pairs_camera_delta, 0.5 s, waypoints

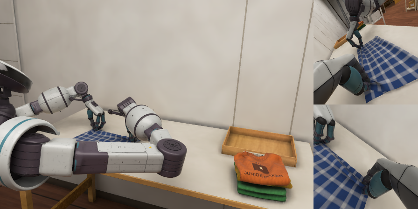R -135 188 1602, -2 95 31, 31 -29 91, 0, tips 20 46 154, 31 67 155, 6 62 155. L -371 140 1739, -3 95 30, -91 -15 38, 0, tips 22 -44 154, 30 -63 155, 5 -65 155. Base. Camera 1487, 3 -95 -30

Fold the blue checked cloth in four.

R: position x=-1 y=-19 z=-8 rotation rx=+9.9 ry=+1.7 rz=-2.8 thumb thumb_x=+3 thumb_y=+19 thumb_z=-6 index index_x=-1 index_y=-12 index_z=-5 middle middle_x=+1 middle_y=-6 middle_z=-3 | L: position x=-1 y=-19 z=-8 rotation rx=-0.1 ry=+0.2 rz=-0.5 grip=+1 thumb thumb_x=+1 thumb_y=-19 thumb_z=-6 index index_x=-1 index_y=+13 index_z=-5 middle middle_x=+1 middle_y=+6 middle_z=-3 | base forward=+0 left=+0 turn_left=+0.0
